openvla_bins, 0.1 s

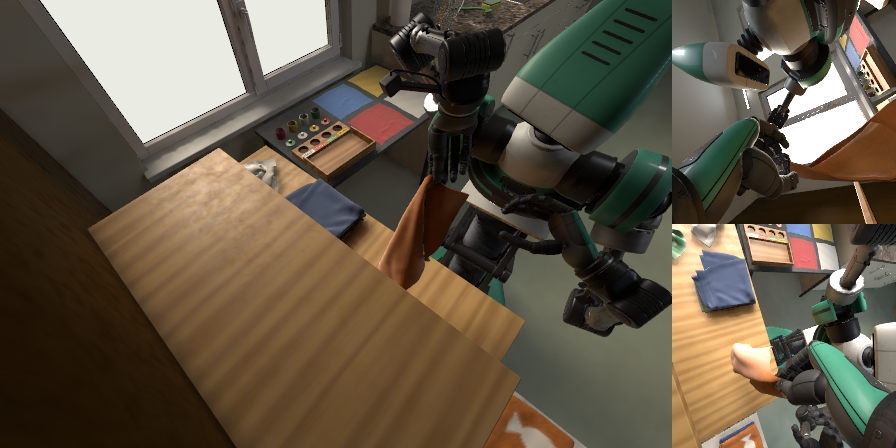R 191 -87 568, 8 90 43, 17 -44 88, 0, tips 16 47 123, 23 54 127, 4 48 125, -12 47 121, -28 49 109. L 330 -3 580, -94 -20 27, -28 91 -31, 38, tips 15 -20 124, 21 -73 125, 4 -73 125, -12 -73 122, -28 -76 109. Base. Camera 949, -6 -58 -81

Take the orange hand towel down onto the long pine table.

128 128 128 128 128 128 0 128 128 128 128 128 128 128 128 128 128 128 128 128 128 128 128 125 128 118 123 130 100 128 128 128 128 128 128 128 128 128 128 128 128 128 128 128 128 128 128
